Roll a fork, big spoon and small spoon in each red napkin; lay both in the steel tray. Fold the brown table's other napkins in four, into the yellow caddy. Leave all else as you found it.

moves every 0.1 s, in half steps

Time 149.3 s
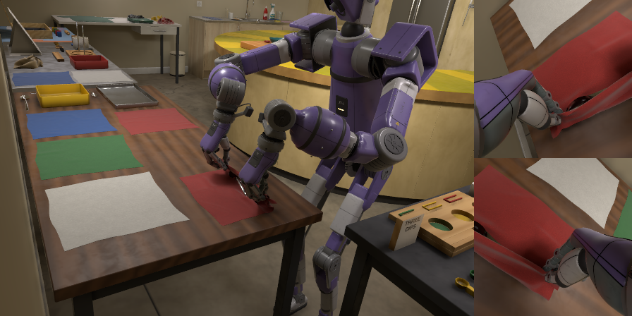C523 R499617514535591521422541452000t515539625i525549625m506549626r490543556e498560592 L525616471535591521578459548000t515462625i523451625m506452626r490457556e599581478

R493500496 L492502494
R489500494501500498500 L489500492501500498500
R488500493502500496500 L486500492502500496500
R488500493502500496500 L486500492502500496500
R489502494502500496500 L487502491502500496500
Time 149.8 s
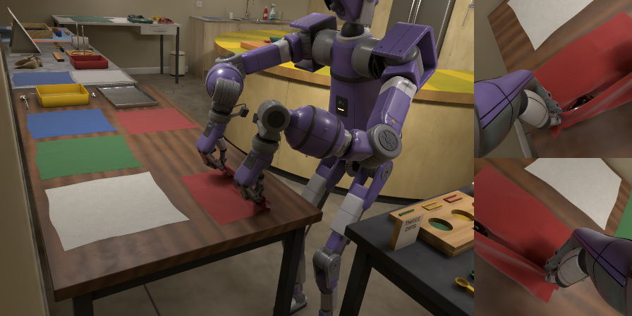C523 R496617513537590523423544453000t515539625i525549625m506549626r490543556e498560589 L522616469538590523576456547000t515462625i523451625m506452626r490457556e595579479

R489504494 L487500491
R489504494501500498500 L486502492501500498500
R489506494502500496500 L486504492502500496500
R489506494 L486504492
R491506495501500498500 L489506494501500498500
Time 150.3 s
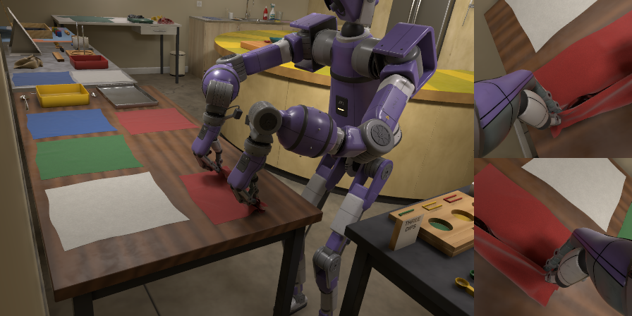C523 R493619511539589525424546454000t515539625i525549625m506549626r490543556e499560587 L519617467540588524575453547000t515462625i523451625m506452626r490457556e590576480

R495504497 L494504494
hold
hold
R500500500
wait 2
R500502500 L498502499
